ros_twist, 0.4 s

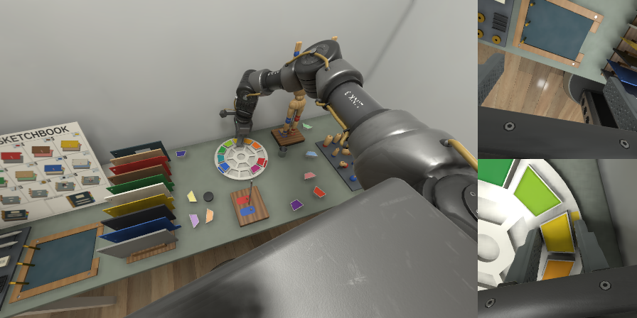R 638 -267 30, 4 18 -98, 96 -26 0, 37. L 456 440 310, 0 0 -100, 0 -100 0, 110. Base. Head -25 53. Camera 118 -31 640, 54 -25 -80, -42 -91 0

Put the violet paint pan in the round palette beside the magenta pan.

right_twist: {linear: {x: -0.024, y: -0.003, z: 0.045}, angular: {x: 0.02, y: -0.01, z: 0.02}}
right_gripper: {position: 0.041}
left_twist: {linear: {x: 0.000, y: 0.000, z: 0.000}, angular: {x: 0.00, y: 0.00, z: 0.00}}
left_gripper: {position: 0.110}
cmd_vel: {linear: {x: 0.000, y: 0.000}, angular: {z: 0.000}}
head: {pan: 0.00, tilt: 0.00}
